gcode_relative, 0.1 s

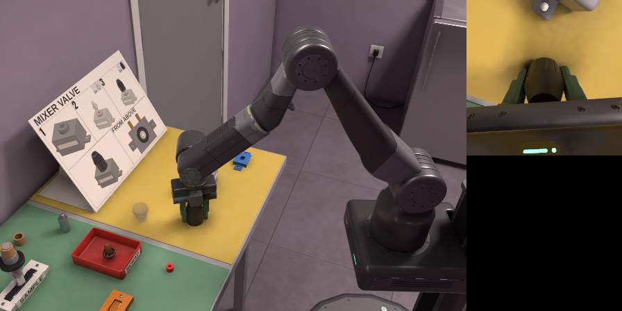R 593 -37 18, 0 0 -100, -97 -23 0, 46. Camera 495 892 965, 0 -78 -62, -100 -2 2

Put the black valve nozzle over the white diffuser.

G91 G1 X-0.2 Y-0.1 Z13.7 A-0.1 B0.1 C3.5 S36.6
